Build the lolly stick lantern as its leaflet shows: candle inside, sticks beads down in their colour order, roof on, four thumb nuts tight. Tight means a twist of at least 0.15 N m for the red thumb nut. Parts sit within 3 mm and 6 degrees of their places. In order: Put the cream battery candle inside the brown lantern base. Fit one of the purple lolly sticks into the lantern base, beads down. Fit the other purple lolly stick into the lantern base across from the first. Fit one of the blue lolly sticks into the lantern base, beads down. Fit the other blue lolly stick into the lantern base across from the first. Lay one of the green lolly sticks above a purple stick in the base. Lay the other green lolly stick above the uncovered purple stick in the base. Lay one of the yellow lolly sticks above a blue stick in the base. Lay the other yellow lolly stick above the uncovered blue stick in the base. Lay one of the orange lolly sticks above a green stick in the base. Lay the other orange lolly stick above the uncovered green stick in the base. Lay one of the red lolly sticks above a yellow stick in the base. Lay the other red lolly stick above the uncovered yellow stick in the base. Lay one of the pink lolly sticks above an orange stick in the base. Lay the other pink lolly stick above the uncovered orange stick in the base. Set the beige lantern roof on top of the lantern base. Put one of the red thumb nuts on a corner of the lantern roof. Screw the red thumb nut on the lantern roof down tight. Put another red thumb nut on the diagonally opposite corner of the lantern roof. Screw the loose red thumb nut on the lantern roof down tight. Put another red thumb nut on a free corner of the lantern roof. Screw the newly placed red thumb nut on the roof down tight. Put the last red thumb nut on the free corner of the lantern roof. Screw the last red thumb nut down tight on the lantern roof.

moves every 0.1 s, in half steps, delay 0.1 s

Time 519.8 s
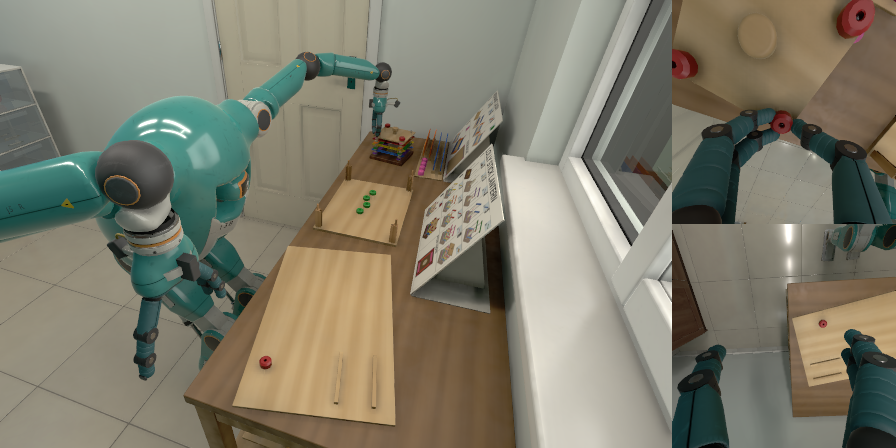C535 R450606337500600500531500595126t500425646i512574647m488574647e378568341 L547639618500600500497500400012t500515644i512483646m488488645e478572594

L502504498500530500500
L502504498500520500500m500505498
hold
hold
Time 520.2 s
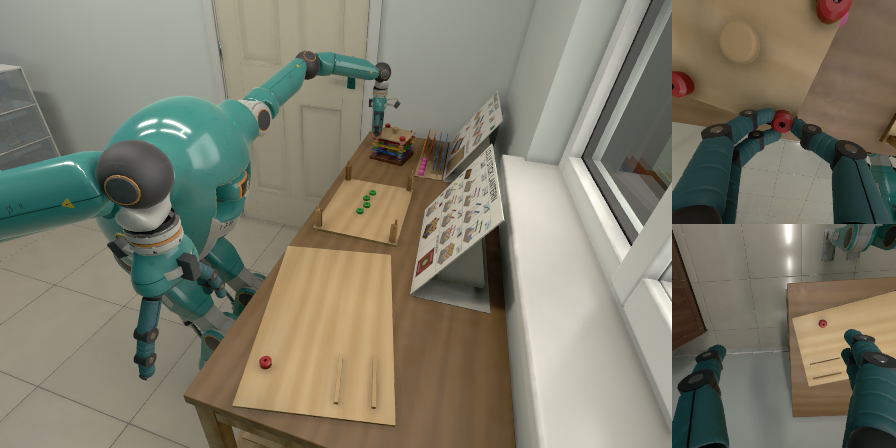C535 R450606337500600500531500595126t500425646i512574647m488574647e378568341 L547639619501600501481501402011t500515644i512483646m488490644e477571593

L502500498t500487494i500516494m500502499
L502498500t500495499i500506499m500501500
Lt500501500i500499500m500499500
L502498500t500502500i500498500m500498500
Lt500503500i500497500m500496500
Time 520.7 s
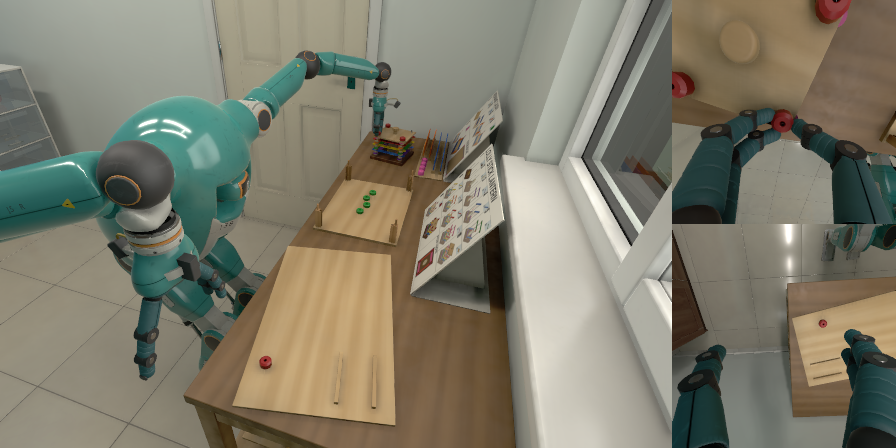C535 R450606337500600500531500595126t500425646i512574647m488574647e378568341 L547639619501600500481500402013t500516645i512482647m488490645e477570593

Lt500504500i500496500m500495500
Lt500506500i500496500m500489501
Li500498500m500488502
Lt500503501m500491502
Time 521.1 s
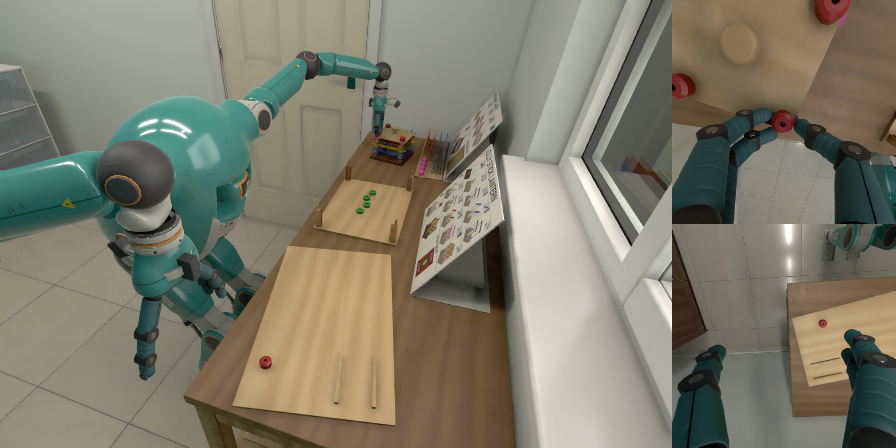C535 R450606337500600500531500595126t500425646i512574647m488574647e378568341 L548639619501600500480500402022t500521645i512478647m488484645e477571593

L502498500m500497501
L506498499500498502500
L506498499500468502500
L504502501500428500500
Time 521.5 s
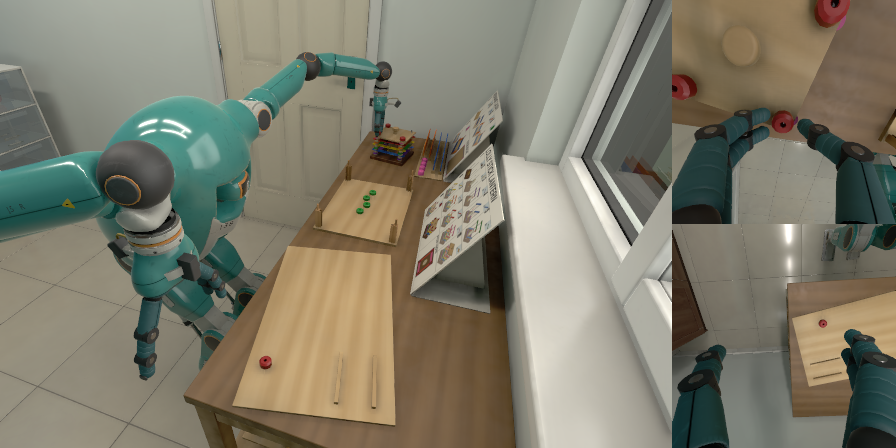C535 R450606337500600500531500595126t500425646i512574647m488574647e378568341 L548638618500600500481500402030t500524646i512477647m488476647e478573594

L502500500500406500500
L502500500498406500500t500497500i500503500m500503500
L502500500498436500500t500495500i500506500m500510500
L500500500500474500500t500495500m500505500
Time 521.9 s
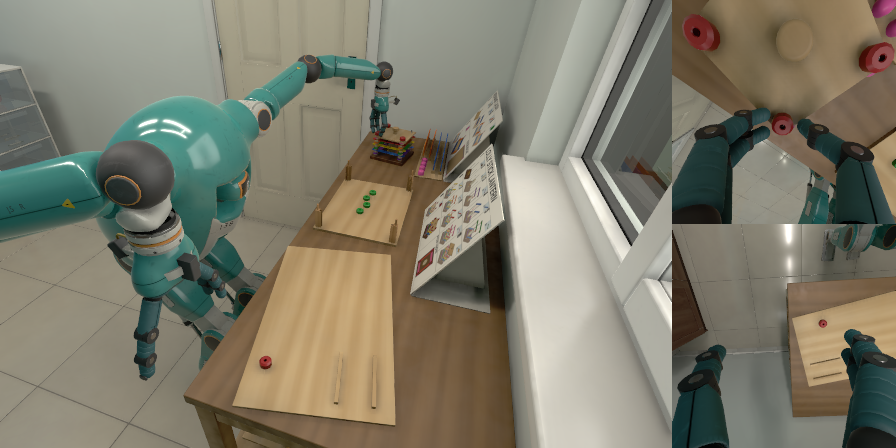C535 R450606337500600500531500595126t500425646i512574647m488574647e378568341 L549638619500600500542500409029t500523646i512477647m488477647e478574594

L500500500t500495500i500506500m500505500
Lt500495500i500506500m500505500
Lt500494498i500504499m500505499
Lt500490496i500507497m500509497
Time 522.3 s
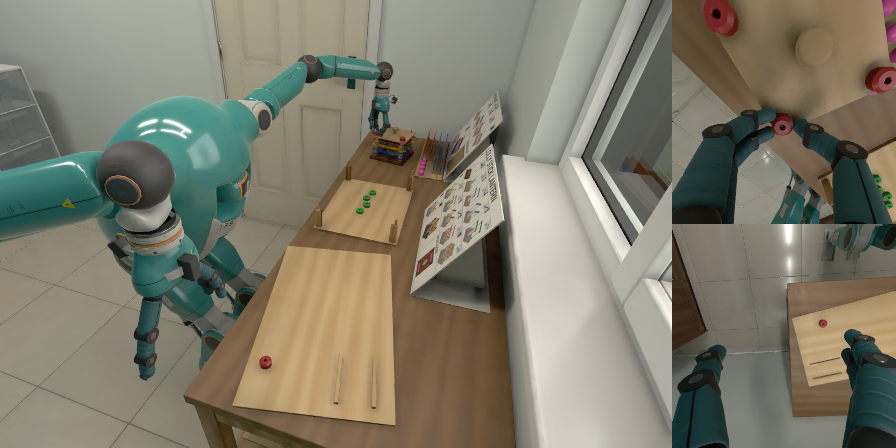C535 R450606337500600500531500595126t500425646i512574647m488574647e378568341 L549638619500600500552500414017t500518646i512484647m488483647e478574594

Lt500487494i500509496m500511496
Lt500489495i500507497m500509496
Lt500486495i500509497m500512496
Lt500485494i500510496m500513495
L500500500t500483493i500511496m500514495
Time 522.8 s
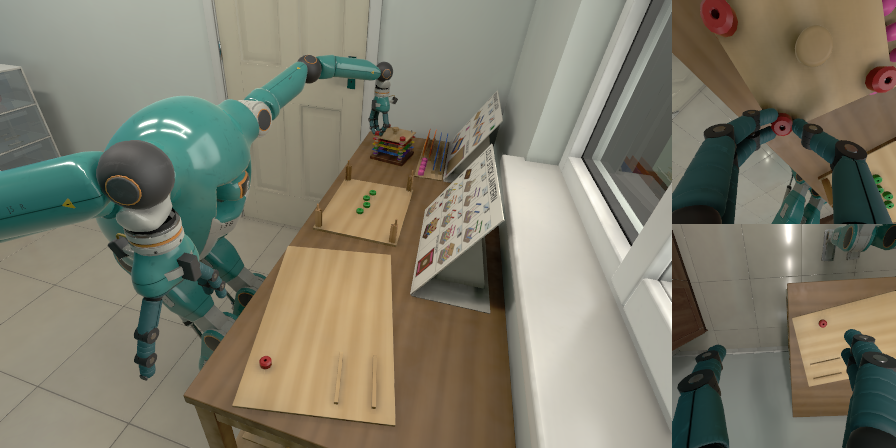C535 R450606337500600500531500595126t500425646i512574647m488574647e378568341 L549639619500600500551500414014t500516645i512486646m488484647e478574594

L500502500
L500504500500508500500t500484493
L500506500500520500500
L500506500500526500500
L500504500500528500500
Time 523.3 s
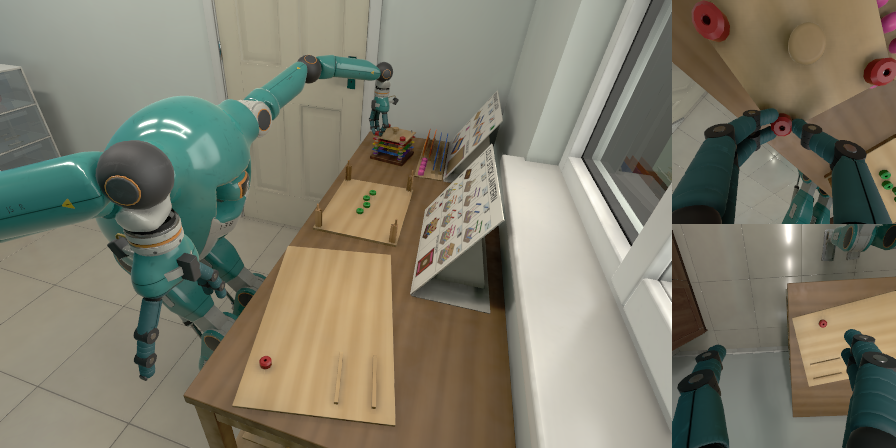C535 R450606337500600500531500595126t500425646i512574647m488574647e378568341 L549639618500600500545500411013t500516645i512486646m488485647e478574594

L500504502500528500500
L500504502500528500500
L500504500500528500500t500486494i500510497m500511496
L502504500500528500500
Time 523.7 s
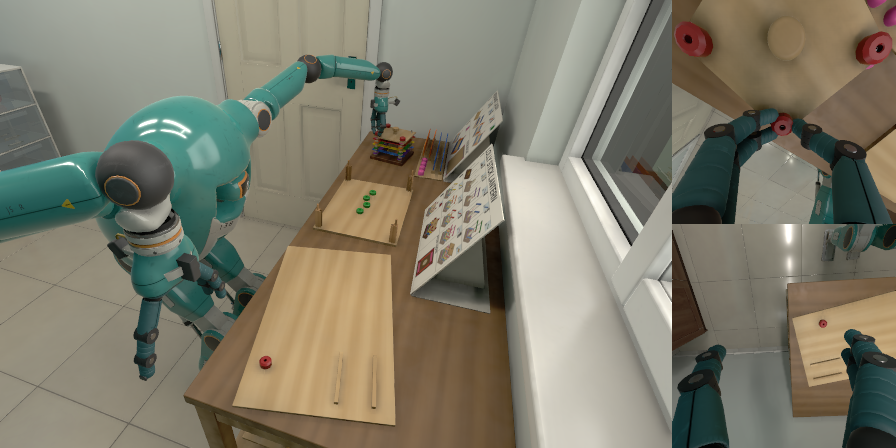C535 R450606337500600500531500595126t500425646i512574647m488574647e378568341 L549639618500600500526500403013t500516645i512486646m488486646e478574594

L502504500500520500500
hold
hold
L502504500500516500500t500486495i500511496m500509497
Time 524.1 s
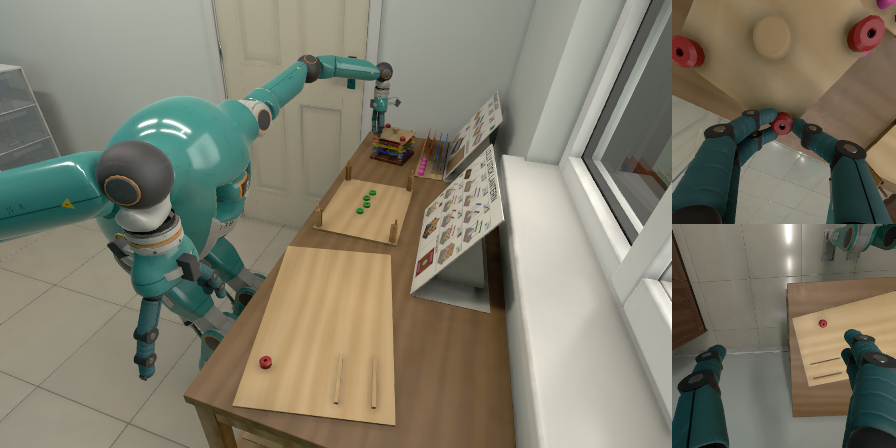C535 R450606337500600500531500595126t500425646i512574647m488574647e378568341 L548639618500600500514500401013t500516645i512485647m488487646e478574594

L504504501500528500500
L504504501500532498500
L504504501498534498500t500486494m500508497
L502504500500534500500
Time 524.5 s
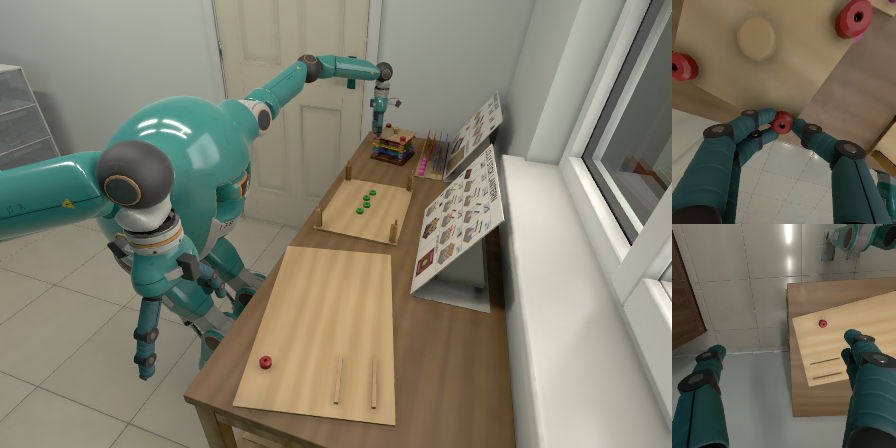C535 R450606337500600500531500595126t500425646i512574647m488574647e378568341 L548639619500600500495500400014t500516645i512483647m488488646e478574594

L502504498500530500500t500487495m500506498
L504504499500518500500i500511496m500504498
L504504499498508500500t500488495i500512496m500503499
Li500513495
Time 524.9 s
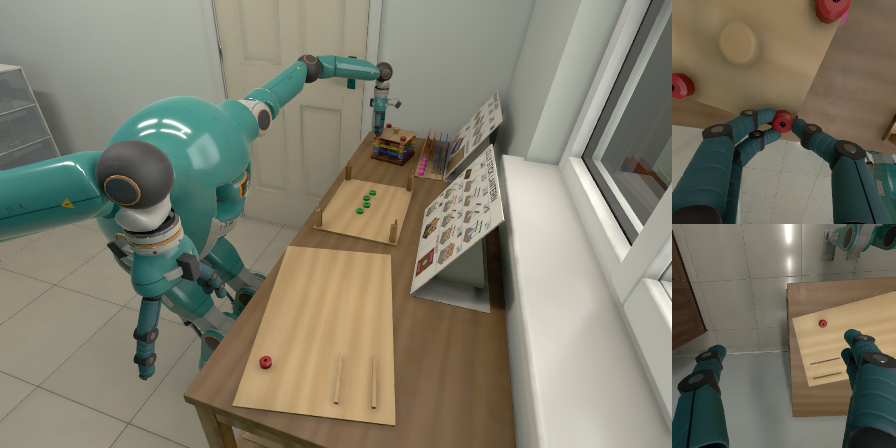C535 R450606337500600500531500595126t500425646i512574647m488574647e378568341 L548639619500600501479501402012t500516645i512483647m488490645e478574594

hold
Lt500491496i500510496m500502499
L502500498t500497499i500504499m500501500
L502496500t500501500i500499500m500499500
Lt500502500i500498500m500498500
Lt500503500i500497500m500496500
